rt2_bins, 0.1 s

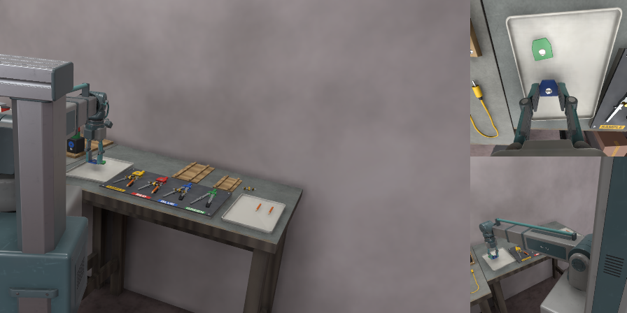R 726 -46 43, 0 0 -100, -35 -94 0, 33. Base. Camera -797 -334 607, 94 -16 -31, -12 -98 13

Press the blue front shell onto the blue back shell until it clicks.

0 121 112 131 128 128 127 194 128 128 128
